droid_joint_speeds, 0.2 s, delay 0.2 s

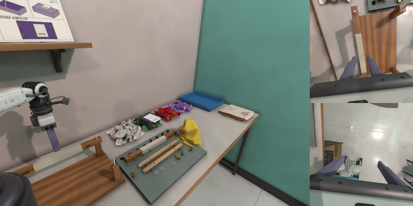R joints 135 32 -106 94 -53 97 -121, 416 -145 415, 0 0 -100, 0 -100 0, 128. L joints 85 119 -87 77 -87 88 -41, 134 736 185, 1 0 -100, 0 -100 0, 41. Torso joints 392. Base. Head 49 24. Camera 131 69 615, 60 69 -41, 75 -66 0

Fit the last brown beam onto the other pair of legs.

[-0.01, -0.01, -0.01, -0.03, -0.01, 0.00, -0.02, 0.00, 0.00, -0.02, 0.00, -0.01, 0.00, 0.00, 0.01, 0.68, 0.000, 0.012, 0.000, 0.00, 0.00, 0.00]
